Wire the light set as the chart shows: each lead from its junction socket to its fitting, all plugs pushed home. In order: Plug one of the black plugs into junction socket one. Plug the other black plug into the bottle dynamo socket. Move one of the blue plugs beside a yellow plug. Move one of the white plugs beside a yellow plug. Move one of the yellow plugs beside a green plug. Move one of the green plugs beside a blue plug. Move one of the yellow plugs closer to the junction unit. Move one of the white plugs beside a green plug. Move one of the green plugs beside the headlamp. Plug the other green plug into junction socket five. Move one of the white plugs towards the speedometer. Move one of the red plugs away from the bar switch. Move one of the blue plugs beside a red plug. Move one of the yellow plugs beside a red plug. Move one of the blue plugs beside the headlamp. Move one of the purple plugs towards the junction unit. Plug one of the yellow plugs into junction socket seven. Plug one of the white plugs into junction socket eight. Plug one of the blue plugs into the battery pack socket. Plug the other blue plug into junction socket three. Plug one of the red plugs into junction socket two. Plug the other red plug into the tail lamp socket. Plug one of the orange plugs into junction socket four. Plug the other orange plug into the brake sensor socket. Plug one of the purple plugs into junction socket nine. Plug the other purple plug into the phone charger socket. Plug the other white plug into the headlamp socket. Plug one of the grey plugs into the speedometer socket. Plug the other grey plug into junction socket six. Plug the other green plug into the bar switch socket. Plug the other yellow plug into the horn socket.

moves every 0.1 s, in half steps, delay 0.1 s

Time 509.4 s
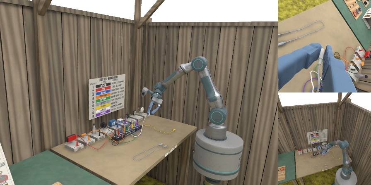C513 R526631647465569436408462509009e615532652

R557440621523488502500
R557438621522488504500
R558438622522488503500
R558438623522488502500
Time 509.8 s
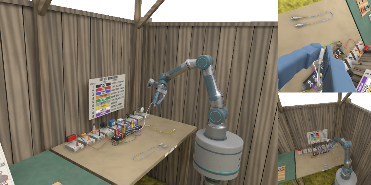C513 R537619672468577444409458495009e625529655

R556440623524488504500
R555440621522488504500
R557438621522488504500
R556438622522490504500
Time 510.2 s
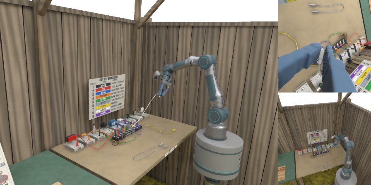C513 R549606698470584455412458481009e630528659

R557438621522490504500
R557440622523488504500
R557438622523488503500
R556440621523490504500
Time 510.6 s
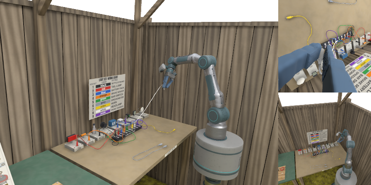C513 R561594724470589466415459467009e632529665

R552446619523490504500
R542462612523488503500
R516500595523488503500
R489540576523490504500
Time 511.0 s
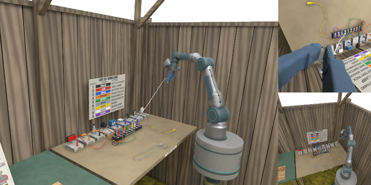C513 R570585748470592477420462454009e632534677

R461580558522490504500
R444604546524488505500
R437618541524488505500
R437620540524490506500
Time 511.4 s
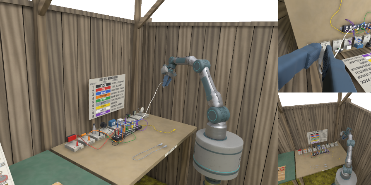C513 R562603760468594489425468442009e628539683

R436622540524490506500
R436620539524490506500
R434620540524490506500
R434620540522488505500
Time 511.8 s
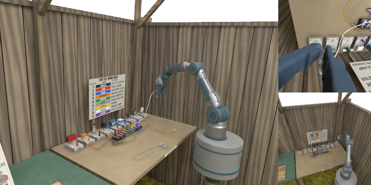C513 R548628770466594501431475432009e620546689

R434620539522488505500
R436618541523490507500
R435614540523490507500
R439608539522490506500
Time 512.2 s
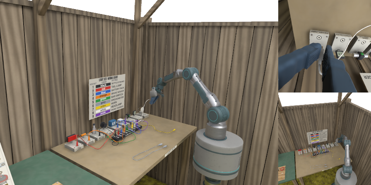C513 R535654779462592512438484424009e611557697

R450596530521492505500
R465580520517492503500
R481556511512494504500
R491536504
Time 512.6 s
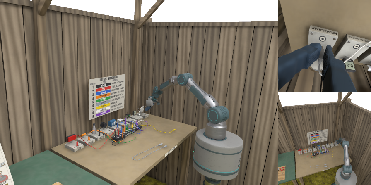C513 R525673785459589521443493418009e603571703

R497516499504500502500
hold
hold
hold
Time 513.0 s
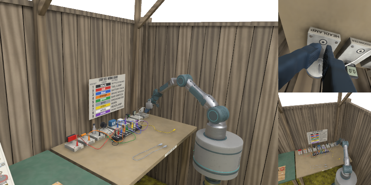C513 R524677786458588523443494418009e601574704

hold
hold
R500498493
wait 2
R501496497
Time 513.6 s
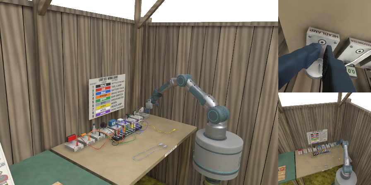C513 R524677786458588523443494418009e601573704

hold
R501498497
R501502497
R500506500
R500508500
R500508500
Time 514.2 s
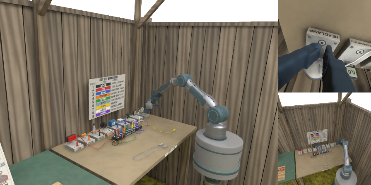C513 R524678786458588522443494418009e601574704

R499506498
R501506497
R501508497
R502508496496498498500
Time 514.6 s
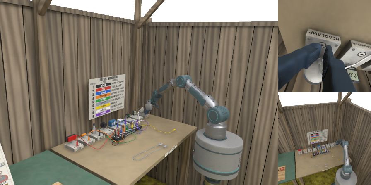C513 R524680786458588523443494418009e601576705

R502508496494498494500
R504510495493500490500
R505512497492500488500
R507514496492500488500
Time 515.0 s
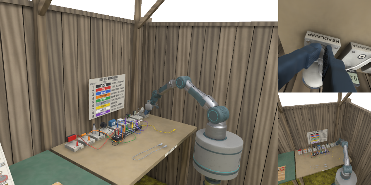C513 R524682786461590519444493418009e600578706

R507518496494500492500
R506522494
R506524494
R504522495498500497500
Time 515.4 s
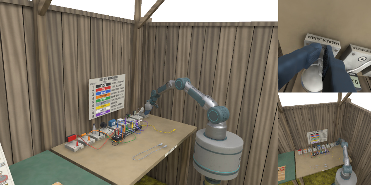C513 R524683786465592517444493418009e598581707

R504526495
R506532494
R506536494
R506540494
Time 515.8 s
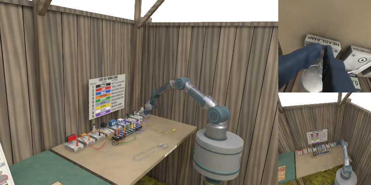C513 R525684786465592517444494418009e598582707

R506546494
R500500500500500500500
R499500498499500498500
hold
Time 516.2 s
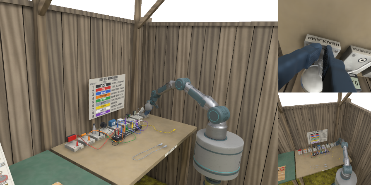C513 R525684786465592517444494417009e598582707

R501500497
hold
hold
R501496497
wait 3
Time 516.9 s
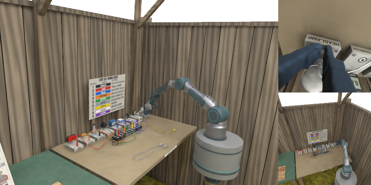C513 R524683786465592517444494418009e598581707

R501496497500500500511
hold
hold
hold
hold
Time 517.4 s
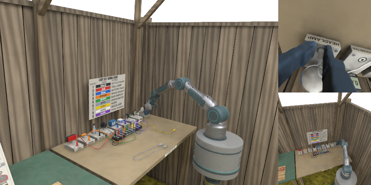C513 R524683786465592516444494418020e598581707

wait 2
R503498493
R503498491499500498500
R510484489498500497500
R516466487498498494500
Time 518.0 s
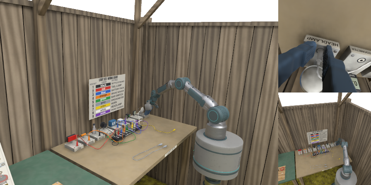C513 R525683785466593516444493418020e598581706

R528440484500492488500
R536422479500486481500
R540418466501484476500
R537428448501482471500
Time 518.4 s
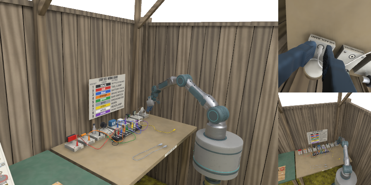C513 R531671782474596514449498414020e601573703

R529446426501480469500
R520464407501480468500
R516476395500480469500
R515480388500480469500
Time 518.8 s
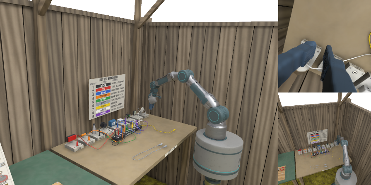C513 R536661766493599513462509408020e600562694

R515482388499480468500
R513482388499480468500
R512484387498482468500
R512488386499482470514
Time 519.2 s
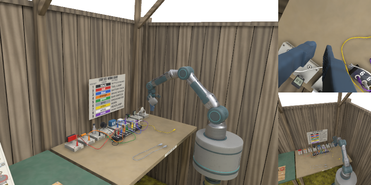C513 R539658743513598513479516404020e597554681

R512492387500480470500
R513496387500480468500
R513500388500480468500
R513502389499480469500
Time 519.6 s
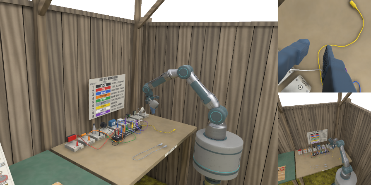C513 R541657720532593517496519402034e594550669

R512502390499482469500
R512500390499482469500
R513500390500482469500
R513502392500480471500
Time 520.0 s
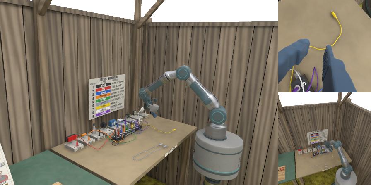C513 R543657697549584523514518403034e588550657

R513504392500482471500
R513504394500482471500
R513512395499482469500
R513520398498482469500
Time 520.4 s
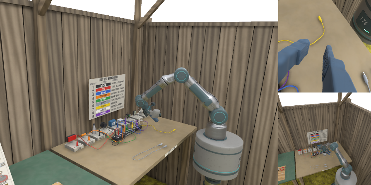C513 R545659674561572531532514406034e581553645

R511528400499482470500
R511532401500482470500
R510534403499482472500
R512536403500482471500
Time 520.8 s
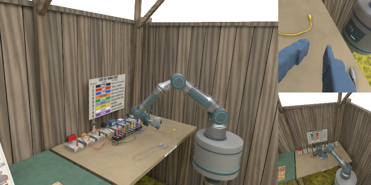C513 R547665652571557541547505412034e573563631

R511534405499482471500
R511536408500482472500
R509538425500484475500
R508540447499486478500
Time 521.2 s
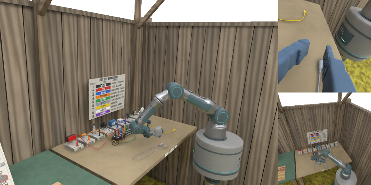C513 R549673632575542551558494419034e566576615

R505532472498490484500
R503524491499494491500
R503512499
hold
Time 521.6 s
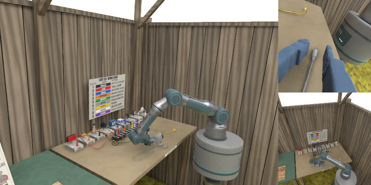C513 R549680627575534556563487423034e563587607

R504498501500500500500
hold
hold
R502496501
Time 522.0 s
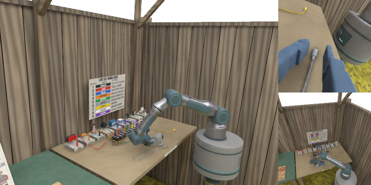C513 R549680627575534556563487423034e563588607

hold
R503496503
R503496505
hold
hold
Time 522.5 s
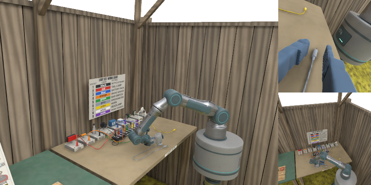C513 R549680627575534556563487423034e563588608

hold
R510506509499502502482
R517514520499504502500
R517522524
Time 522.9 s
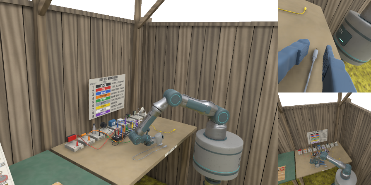C513 R550681629576534555562488423034e562588608

R516524522498502501500
R512524514498502501500
R509520507
R504516501
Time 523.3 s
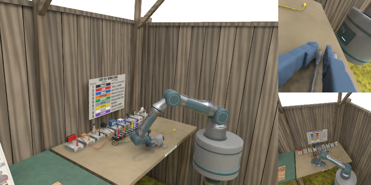C513 R553686632577535553561487422016e561589611

R502510499
hold
hold
R504502501500500500493
hold
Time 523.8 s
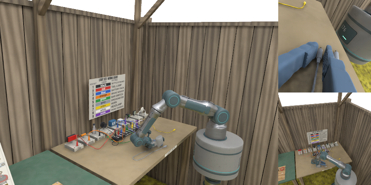C513 R553688632577535554561488421016e561591611

hold
hold
hold
hold
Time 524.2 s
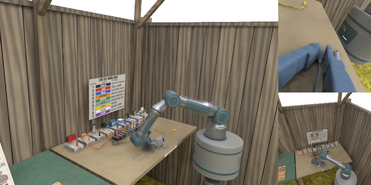C513 R553688633577535554561488421010e561591611

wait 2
R502492499498500501500
R502484501
R499472502
R497464503499502502500
R494454509499506510500
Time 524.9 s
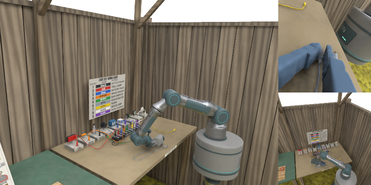C513 R552685633576536554561487422010e561588611

R491450518500512516495
R487454540500516523495
R484466560499520527495
R484478575499520531500
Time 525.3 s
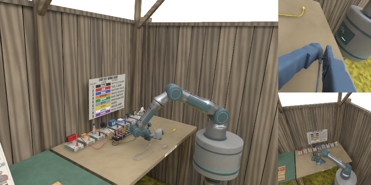C513 R550676637576544548556494417010e565578617

R483484583500520532500
R485486585498520532500
R482488588499520533500
R486488588501520532500
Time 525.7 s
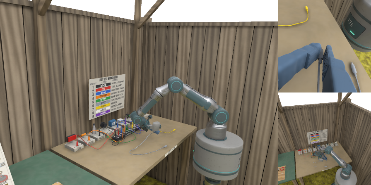C513 R546673653571561536542504410010e569568631

R480488587500520532500
R482486586501520533500
R483486587501520533500
R483486587500520531500
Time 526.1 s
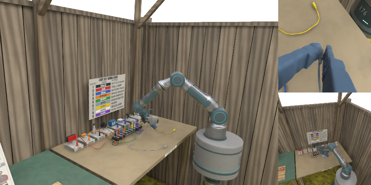C513 R542671672559576525526511404010e575560645

R481486587500520531500
R479486588500520533500
R480486588501520533500
R481486588499520533500
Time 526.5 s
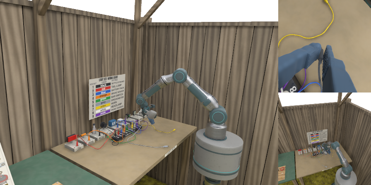C513 R537668691544588517508515401010e582556656

R480486589500522533500
R479484590500522533500
R480484588500520531500
R479484587501520531500
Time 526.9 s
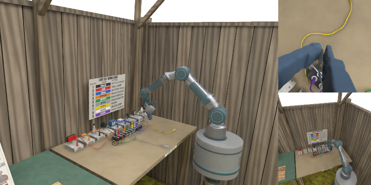C513 R533666710525596511489514402010e589553666

R478484586501520531500
R478484587500522534500
R480484588501522532500
R480484589501520532500
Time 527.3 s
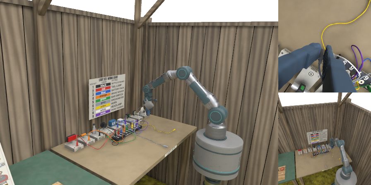C513 R528663729504600508471509405010e594553675

R480484588500520532500
R477488582501520532500
R474494573501520530500
R472506556502518526500
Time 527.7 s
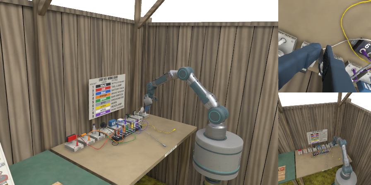C513 R523660747483598509456500410010e598556684

R469516541500516522500
R469524526502512520500
R470524520501510518500
R478518511500508512500
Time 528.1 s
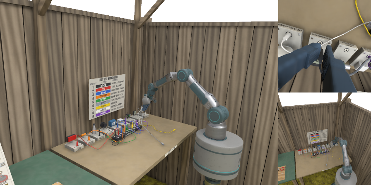C513 R517664758468594512446492416010e598560689

R487510506500504507500
R494504499500502504500
hold
R501496497
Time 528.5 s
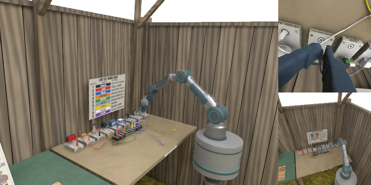C513 R513667760462592513444488418010e597563691

hold
hold
R500514500
R498530504
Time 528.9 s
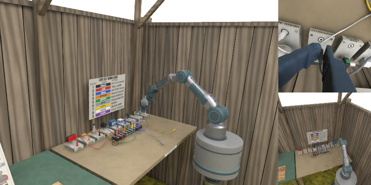C513 R513667760462592513443488418010e597563691

R494542506
R493542507501500502500
R493536504
R494530499
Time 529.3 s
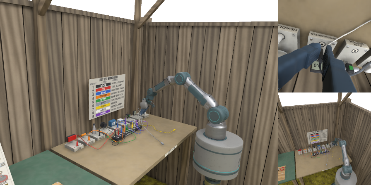C513 R512675762462592513444488418010e594568694

R492518491
R488510484
R484502479
R482498476
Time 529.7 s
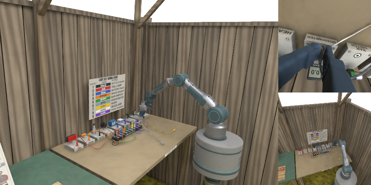C513 R510680761462591513444488418010e592571694

R478498474
R477496472
R482490476
R490482480
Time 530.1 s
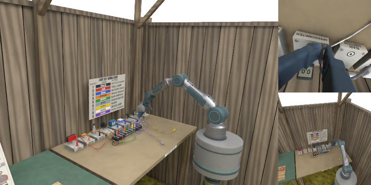C513 R505681756462592513444488418010e590572692

R503472493
R514466507
R523470525
R527482538
